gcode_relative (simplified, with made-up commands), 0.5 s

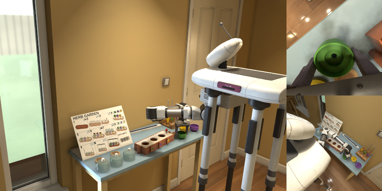R 561 -129 40, 0 0 -100, 38 93 0, 78. Base. Camera -710 1349 900, 74 -62 -28, -64 -77 3

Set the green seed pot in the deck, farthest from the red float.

G91 G1 X0.1 Y6.0 Z29.9 A0.1 B0.0 C0.5 S67.0
